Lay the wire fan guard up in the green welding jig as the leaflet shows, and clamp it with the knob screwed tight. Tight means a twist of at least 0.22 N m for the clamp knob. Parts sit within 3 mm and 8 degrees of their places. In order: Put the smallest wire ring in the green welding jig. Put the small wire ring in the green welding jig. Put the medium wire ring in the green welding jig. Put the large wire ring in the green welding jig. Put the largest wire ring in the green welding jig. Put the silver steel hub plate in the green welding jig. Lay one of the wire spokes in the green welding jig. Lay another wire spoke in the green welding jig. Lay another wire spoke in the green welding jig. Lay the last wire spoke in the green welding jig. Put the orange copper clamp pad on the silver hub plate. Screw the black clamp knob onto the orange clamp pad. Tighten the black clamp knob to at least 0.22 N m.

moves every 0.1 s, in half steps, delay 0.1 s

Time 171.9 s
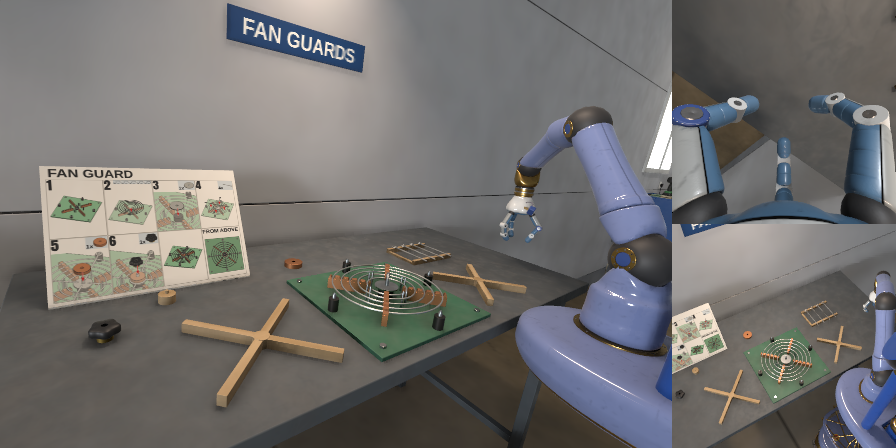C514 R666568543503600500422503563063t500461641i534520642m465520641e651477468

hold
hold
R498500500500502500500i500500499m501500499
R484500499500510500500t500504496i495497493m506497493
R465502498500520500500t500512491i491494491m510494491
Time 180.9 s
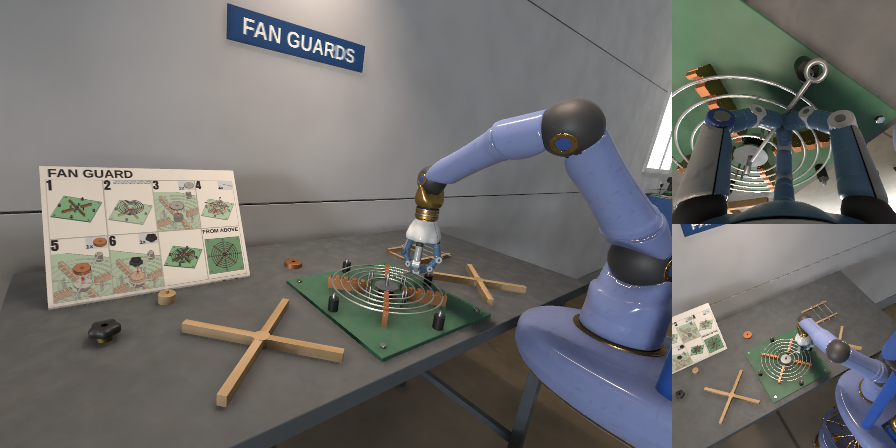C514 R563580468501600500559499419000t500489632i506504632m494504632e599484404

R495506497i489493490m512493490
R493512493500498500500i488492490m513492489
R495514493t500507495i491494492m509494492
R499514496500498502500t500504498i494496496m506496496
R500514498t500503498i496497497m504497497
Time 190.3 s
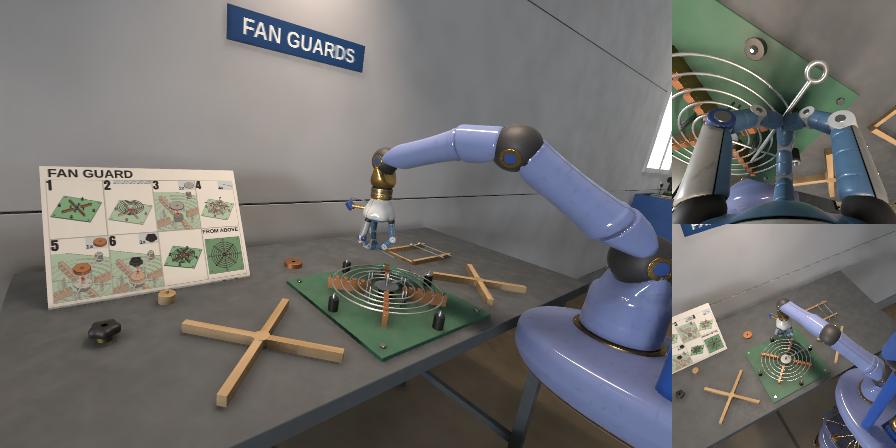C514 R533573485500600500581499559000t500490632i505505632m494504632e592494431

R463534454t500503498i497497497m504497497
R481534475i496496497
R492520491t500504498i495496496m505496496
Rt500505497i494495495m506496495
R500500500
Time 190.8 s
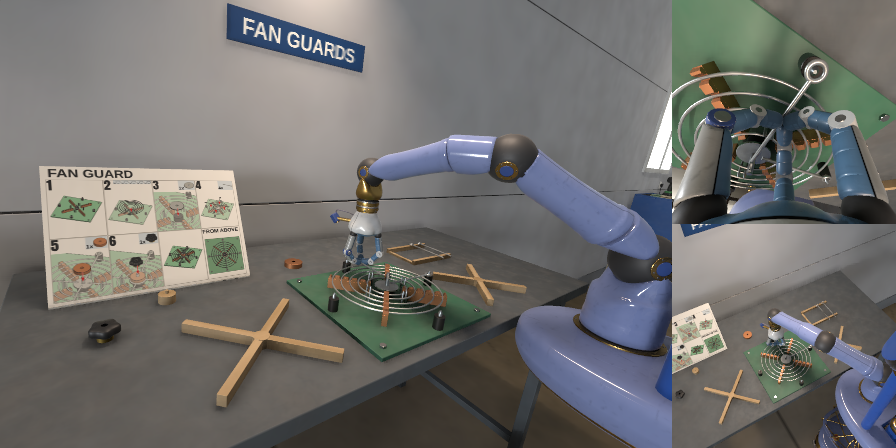C514 R525580474501600500581500559001t500490632i506504632m494504633e588500426

Rt500506496i493495494m508495494
Ri492494493m508495493
Rt500507496m509494493
Rt500508495i491494492m510494492
Ri490493492m510493491
R502500502i490493491m511493491
R505504503500496500500t500509494i489492490m511493490
R507510503m512492489
R507514503500496500500t500510493i488492489
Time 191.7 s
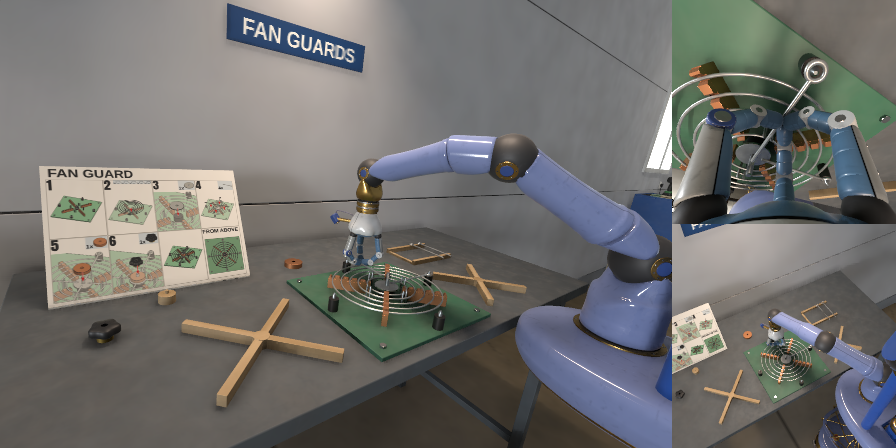C514 R525581474500600500580500560000t500490632i505505632m494504633e588499426

R504514501i487491488m513492488
R502514502t500511492m514491487
R502514500t500511493m514491488
R502510500t500508495i490493492m510493491
Rt500506497i493495495m507495495
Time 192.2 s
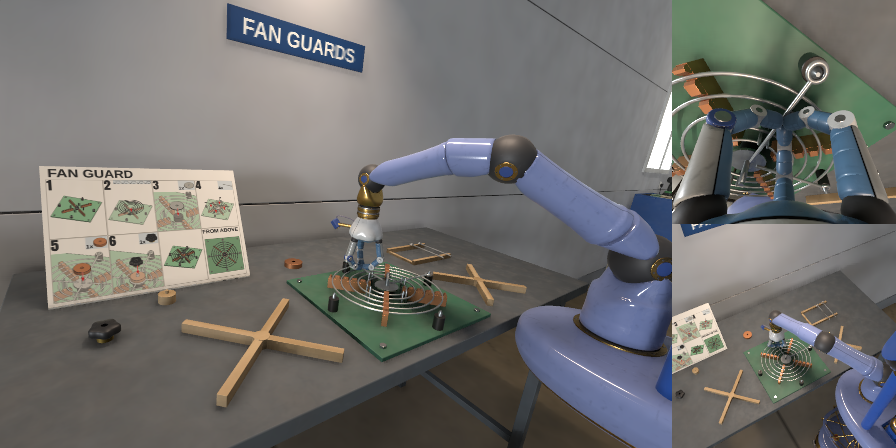C514 R526584474500600500579500561000t500490632i505504632m494504632e587500426

Rt500503498i496496497m504497497
hold
R500500502
Rt500502499i499498498m501499498
Rt500497499i505502499m496502499
Rt500495500i508504500m493504500
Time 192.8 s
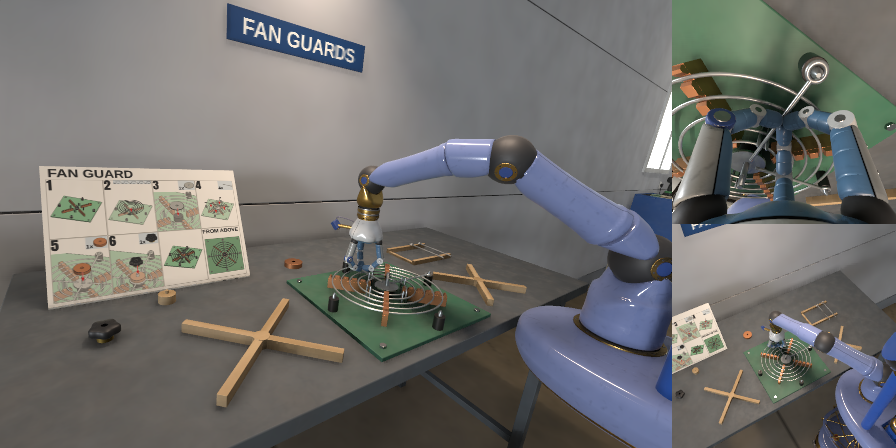C514 R526585474500600500579500561001t500489633i506504632m493504633e587500426

Rt500494500i508504500m493504500
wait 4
Rt500501500m499501500
hold
hold
R500480500
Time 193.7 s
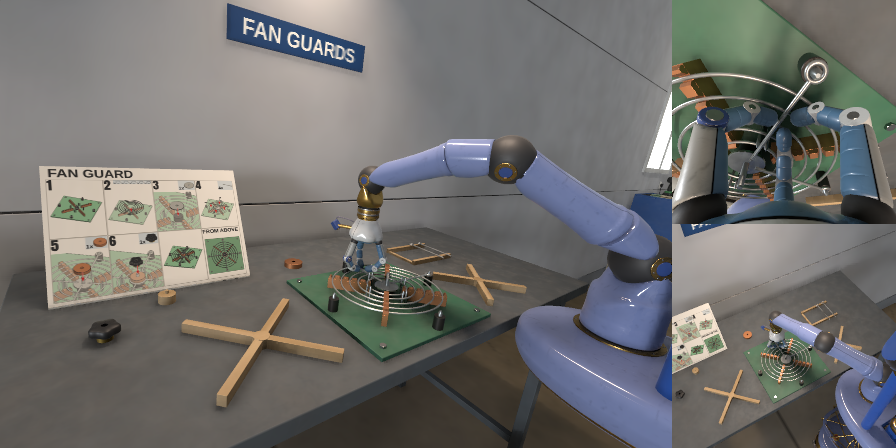C514 R526585475500600500579500561017t500484632i514509632m486508632e587500426

R503458504
R515438518
R533432537t500498500i501500500m499500500
R552452562
R567478580
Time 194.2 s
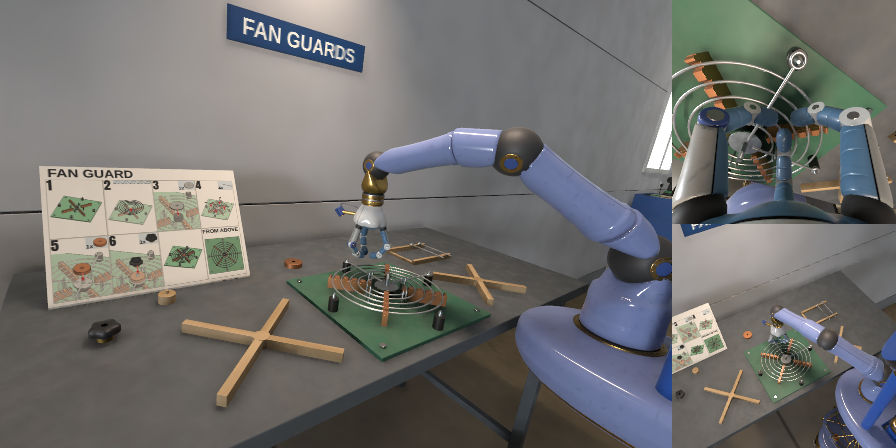C514 R529574478500600500579500561018t500484632i514509632m485509632e591495427

R572496587
R574500586500502500500
R575500588
R574500586e516500542
R572500587
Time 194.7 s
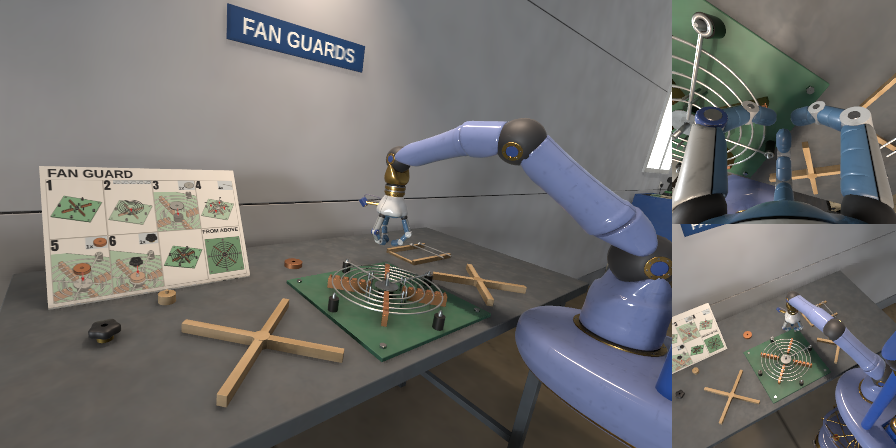C514 R547571500500600500580500560019t500482632i515509632m484509632e597490438

R572500587
R575500588
R575500588
R572500587
R572500587500502500500
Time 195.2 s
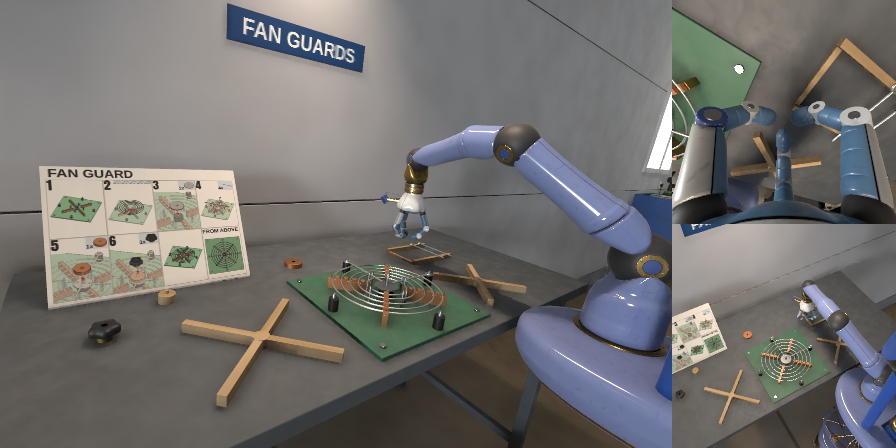C514 R567571523500600500580500560019t500482632i515509632m484509632e602492452

R574500586
R572504587
R567518580
R559534569
R541544548
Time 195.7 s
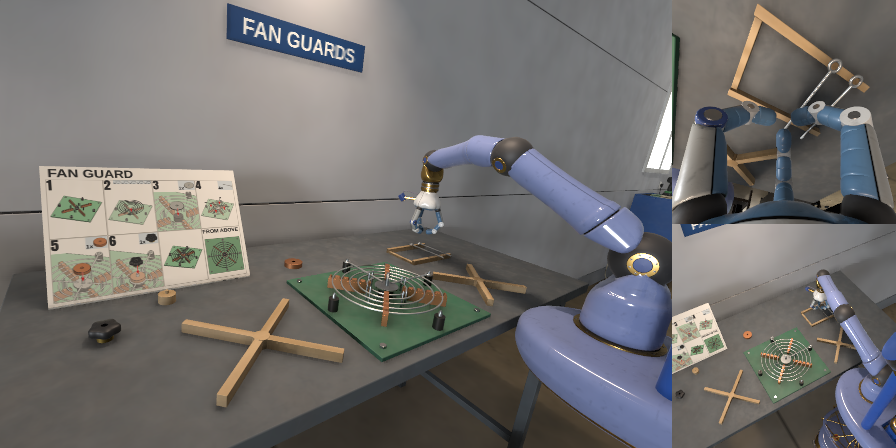C514 R585573546500600500580500560020t500482632i515509632m484509632e610500469

R521542525
R506524509
hold
R500500500
hold
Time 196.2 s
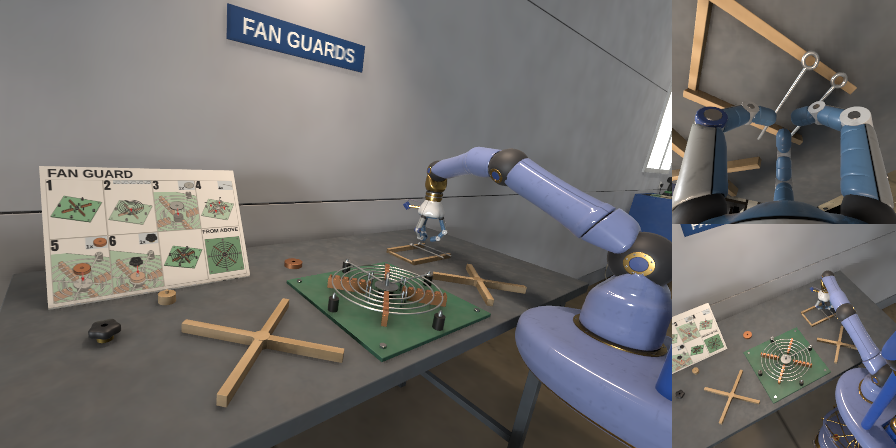C514 R591581553500600500580500560020t500482632i515509632m484509632e613506475

hold
hold
R500512500500502502500
R498526500
R498538500500502500500
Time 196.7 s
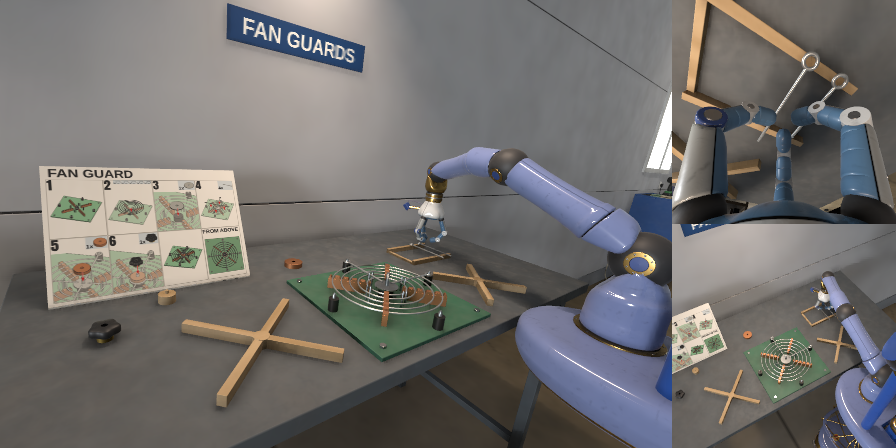C514 R591582553499600500581500559020t500482632i515509632m484509632e613506475

R498540502
R500536500500502500500e488518502
R500528500
R500516500
R500504500
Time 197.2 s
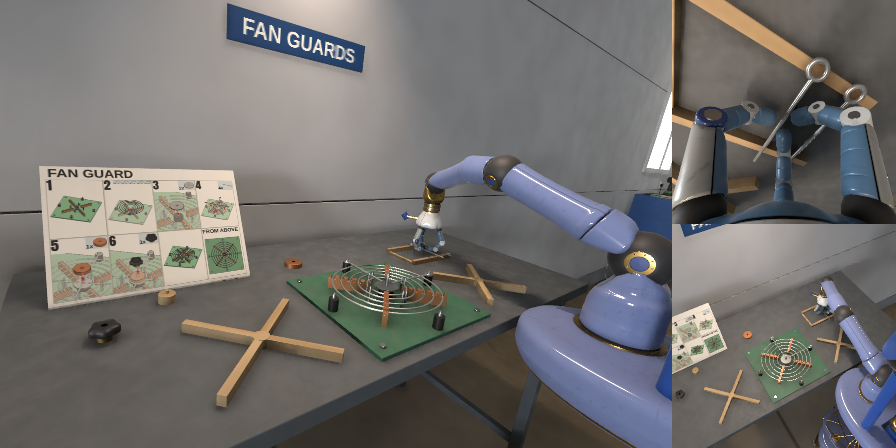C514 R591591553500600500581500558020t500482632i515509632m484509632e611510476

hold
Rt500503500i498499500m502499500
Rt500505500i496498500m504498500
Rm504498500
Rt500504500i496498500m504498500
Rt500504500i496498500m504498500
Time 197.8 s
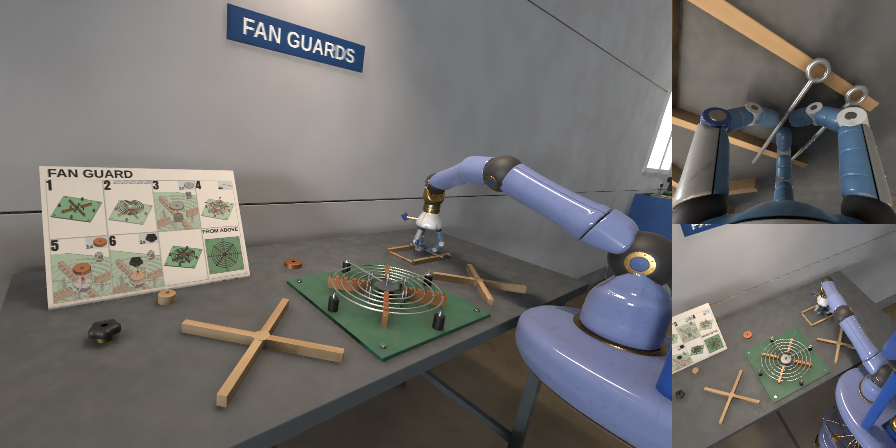C514 R591591553500600500581500558014t500485632i513507632m487508633e610510476

Rt500504500i496498500m504498500
Rt500499500i496497500m504497500
Ri496497500m504497500
Ri496497500m505497500
Rt500501499i499499499m501499499
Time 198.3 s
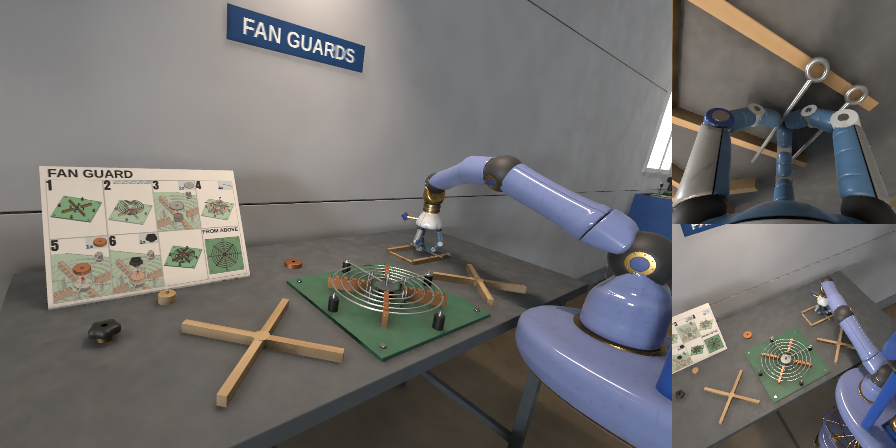C514 R591591553500600500581500558005t500488633i508505633m492505633e610510476

Rt500509495i490494491m510494491
Rt500516489i482489481m518489481
Rt500520484i477487473m523486473
Rt500516488i480488479m520488479
Rt500514490i482489483m518489483
Rt500512492i485490486m515491486
Rt500509494i488492489m512492489
R500498500t500507496i491494493m509494493
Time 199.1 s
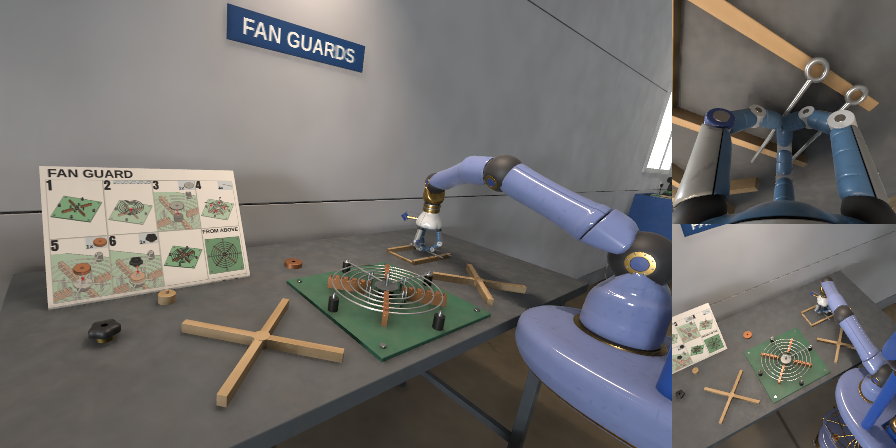C514 R591591553500600500581500558000t500490631i505504631m495504632e610510476

R500484500t500504498i495496496m505496496
R500464498t500503499i497497498m503497498
R494436491i496497497m504497497
R489422482500498500500t500504498i495496496m505497496
R478428465500492500500t500505497m506496495
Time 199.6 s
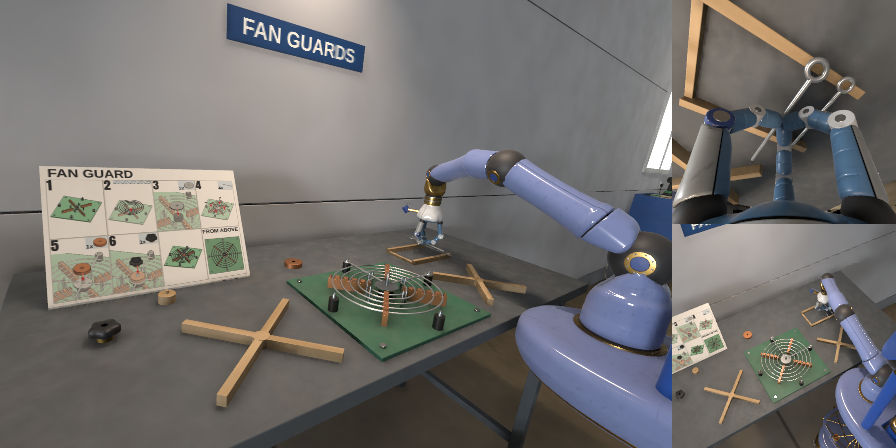C514 R590582552499600500581500558001t500489632i506504632m494504633e611507475

R471448450500486500500i494496495
R466470443500476498500i493495494m507496494
R463486440498468498500t500506496m508495493
R455496431498464500500i492495493
R449498416500462500500t500507495i491494492m509494492
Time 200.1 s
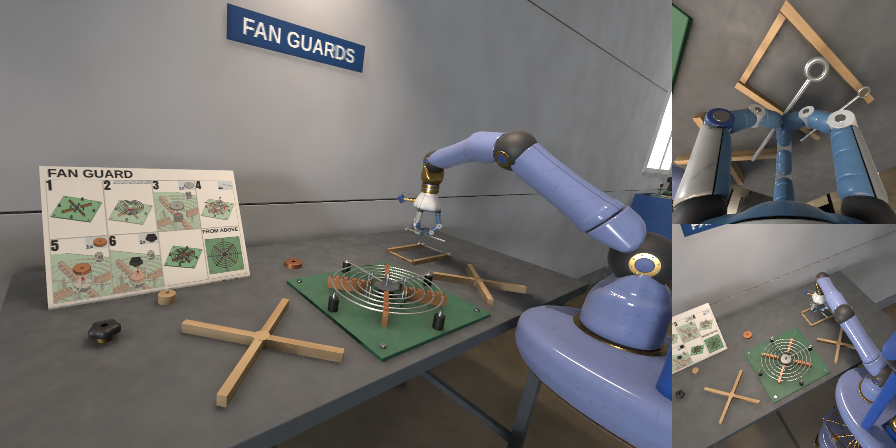C514 R582572538500600500568500573001t500489632i506504632m494504632e609495464

R445500408500462500500
R443500408498464500500t500508495i490493491m510494491
R444500410498464498500m511493490e486478442
R444498410500464498500t500509494i489493490
R443500407500464500500i488492489m512492489
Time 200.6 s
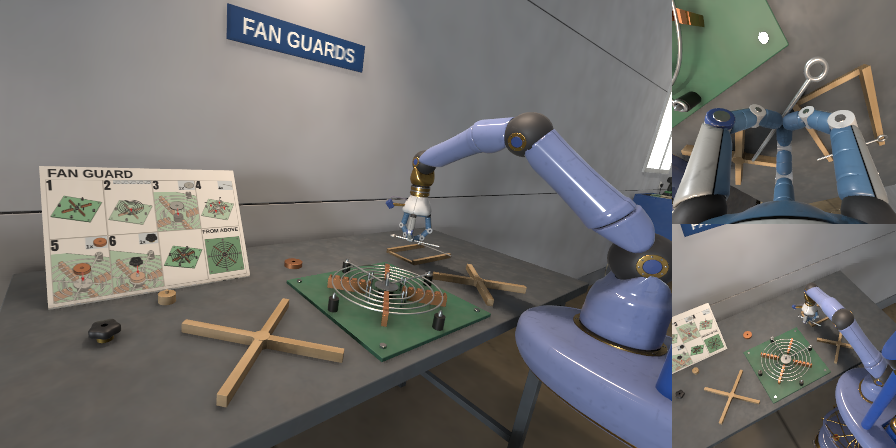C514 R567573514500600500540500592000t500489632i506504632m494504632e605486448

R445500408498464500500t500510493
R446500410498464500500i487492488m513492488
R444498410498464500500t500511492i486491487m514491487
R443500408498464500500m514491486
R444500410500464500500t500512492i485491486m515491486
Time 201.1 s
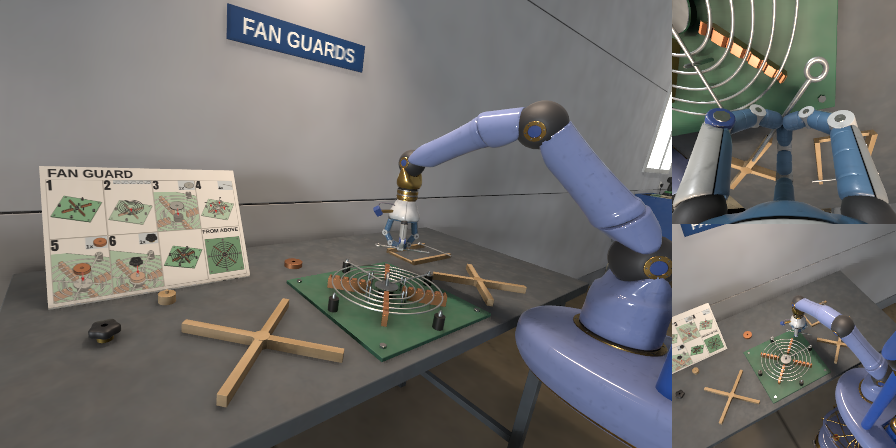C514 R552573490499600500508500600000t500489632i505504632m494504632e604481435

R444500410500464500500t500512491i485490485m515490485
R446500410498464500500t500513491i484490485m516490485
R446500410498464500500i484490484m516490484
R446500410498464500500t500513490i483489483m517489483
R443500408500464500500e481514463
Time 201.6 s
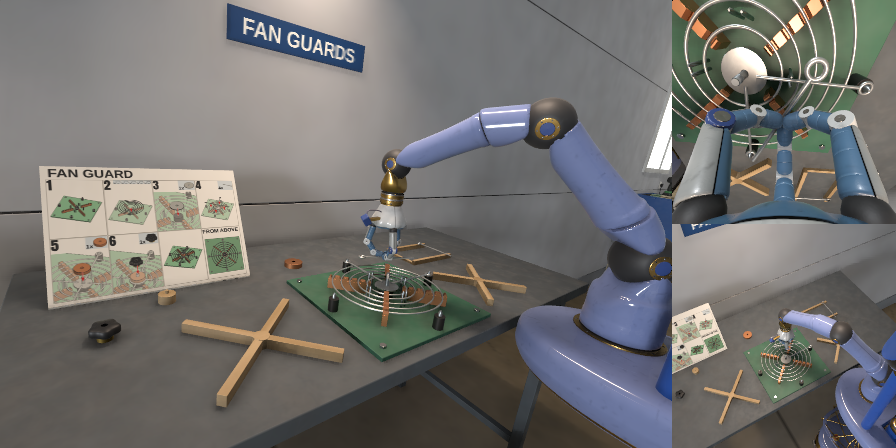C514 R538573466500600500475500597000t500490632i505504632m494504632e602481426

R444500410500464500500t500514489i482488481m518489481
R446500414498464500500
R452502421498464500500t500515488i481488480m519488480
R458514434500472502500
R466526445500482502500t500516488i480487479m520487479
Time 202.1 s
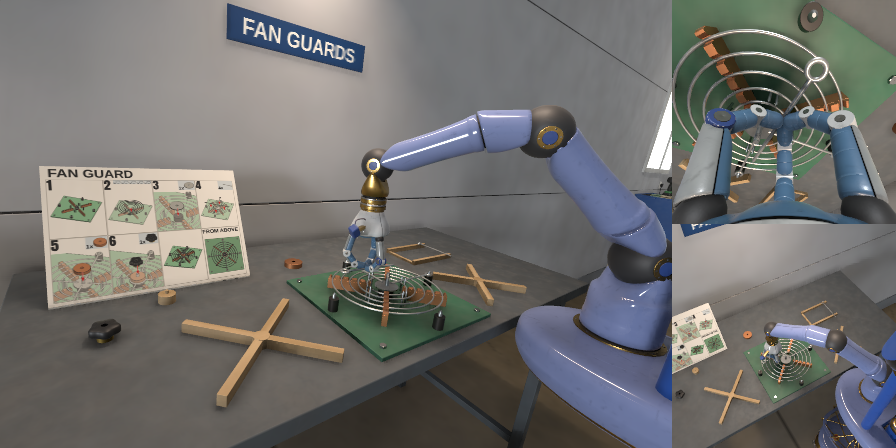C514 R524573444500600500445500584000t500490632i505504632m494504632e597486418

R477534463t500516487i480487478m520487478
R488534480498498500500i479487477m521487477
R495522493t500517486m521487476
Ri478486476m522486476
hold
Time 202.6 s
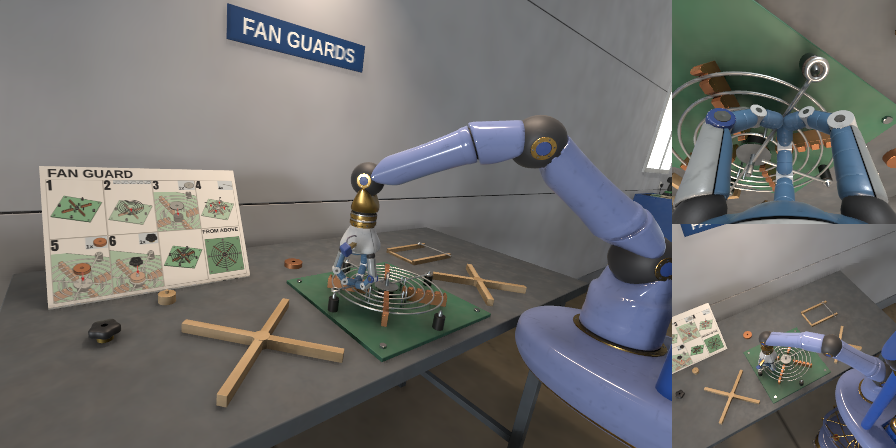C514 R519581437500600499441500581000t500490632i505504632m495504632e593491415

R502498500
Rt500518485i478486475m522486475
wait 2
R499506504
R499512508
R499516506
R500514502
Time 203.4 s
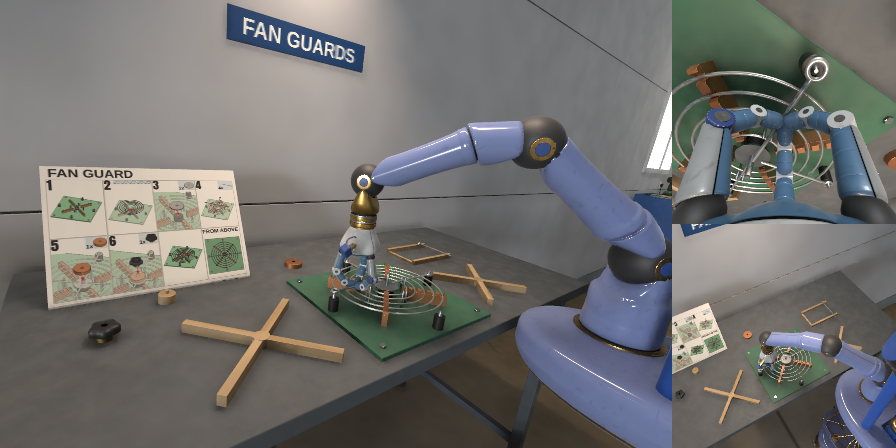C514 R519582438500600499441500581000t500490632i505504632m495504632e592491416

R500514500
R500512500
R500508500
hold
Rt500518487i479486477m522486477
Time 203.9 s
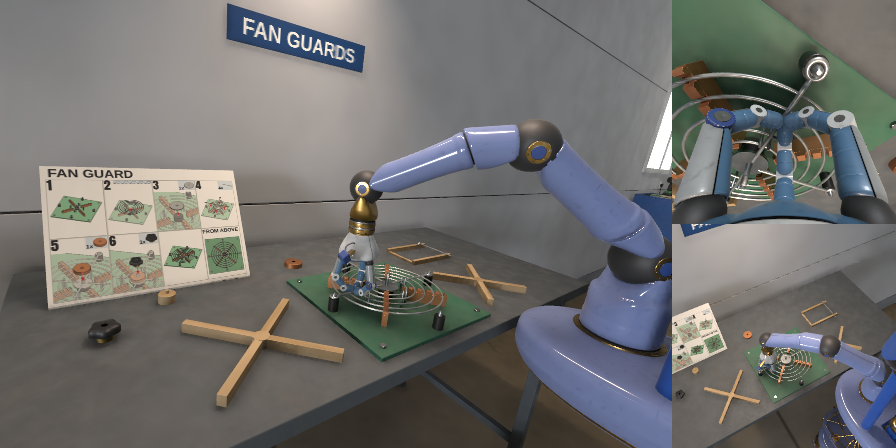C514 R519585438500600499441500581000t500490632i505504632m495504632e591492416

Rt500515489i481488481m519488481
Rt500514490i483489483m518489483
Rt500509493i488492488m512492488
Rt500500498i500498496m501498496
Rt500494500i508503500m492503500
Rt500493501i509504501m491504501
Rt500494502i508504502
Rt500497501
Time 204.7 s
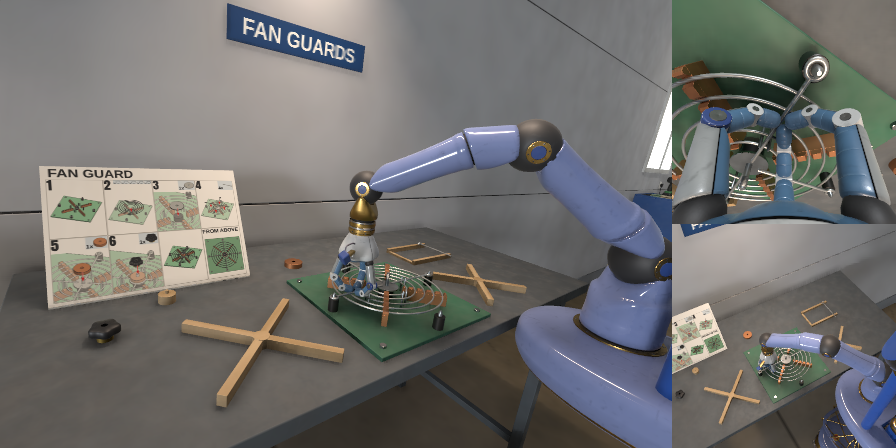C514 R519585438500600499441500581010t500485632i510506631m490506631e591492416

Rt500500501m497502501
Rt500501500i502501501
hold
hold
R500484502
R503462504
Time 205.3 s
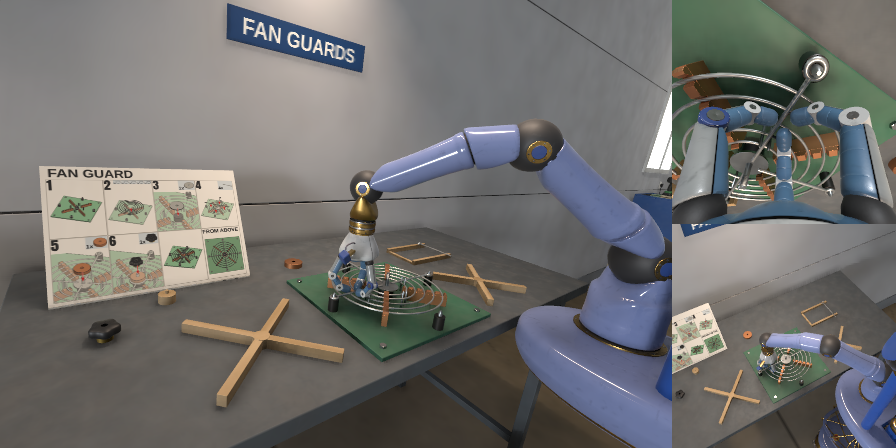C514 R519585438500600499441500581017t500484633i514508633m485509633e591492416

R511440516
R522432533500502500500t500498500
R531448547500514500500
R538476556502528498500
R547494569502534498500
